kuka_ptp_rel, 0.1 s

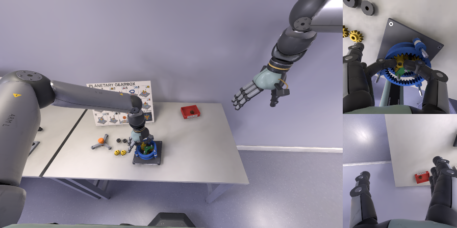R joints 142 41 -138 100 -75 35 47, 528 -326 396, 0 0 -100, 0 100 0, 126, tips 0 -75 145, 23 74 147, 0 74 147, -23 74 147. L joints 96 27 -125 97 -59 1 -93, 513 176 80, -1 3 -100, 32 -95 -3, 11, tips 0 15 128, 23 -78 145, 0 -13 130, -23 -82 144. Torso joints 867. Base. Camera 136 1 743, 68 2 -73, 2 -100 0

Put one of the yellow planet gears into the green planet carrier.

L: GRIP(0.0)
L: SET_thumb({thumb_x 0.0, thumb_y 3.0, thumb_z 1.0})
L: SET_middle({middle_x 0.0, middle_y -4.0, middle_z 2.3})
